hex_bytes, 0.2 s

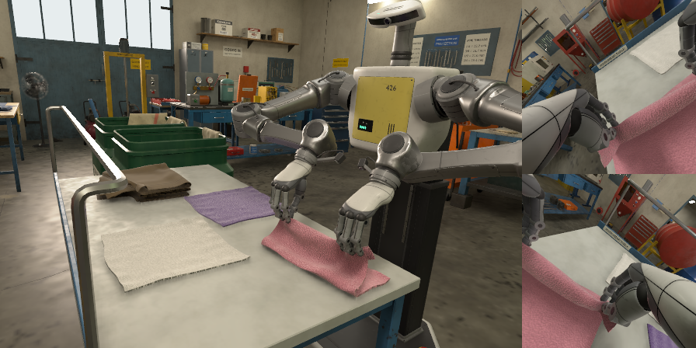R 90 346 858, 0 100 0, -79 0 -62, 0, tips 18 49 132, 27 64 136, 7 63 135, -11 56 131. L 216 345 691, -1 100 -1, 78 2 62, 0, tips 19 -50 131, 29 -62 135, 6 -62 135, -11 -57 132. Base. Camera 1236, 1 26 96, 100 -4 0

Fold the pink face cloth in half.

7EE8A178A800800800FFF80080080080080080080080080080080080080077D7767F480080CFFF800800800800800800800800800800800800800800800
